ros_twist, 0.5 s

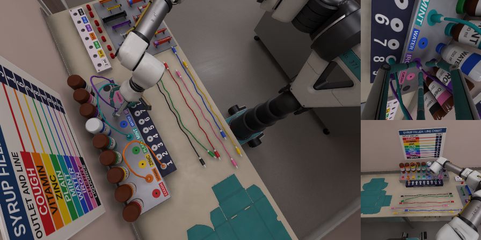R 711 -327 91, 57 -13 -81, 79 -17 58, 29, tips 0 -21 200, 18 11 199, -18 10 200. Base. Camera 624 -16 784, -18 -20 -96, -88 48 7

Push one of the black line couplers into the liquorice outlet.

twist: {linear: {x: -0.103, y: 0.020, z: 0.087}, angular: {x: 0.02, y: 0.01, z: -0.03}}
gripper: {position: 0.032}
thumb: {thumb_x: 0.000, thumb_y: -0.002, thumb_z: 0.001}
index: {index_x: 0.002, index_y: 0.002, index_z: 0.000}
middle: {middle_x: -0.005, middle_y: 0.002, middle_z: 0.000}
cmd_vel: {linear: {x: 0.000, y: 0.000}, angular: {z: 0.000}}
